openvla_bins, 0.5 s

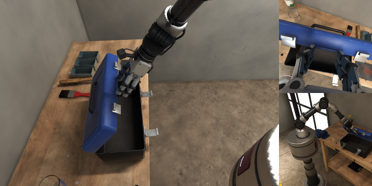R -65 -35 690, -52 57 63, -6 -77 64, 70. Camera 807, -6 -64 -77

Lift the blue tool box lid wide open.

41 120 110 128 128 128 131
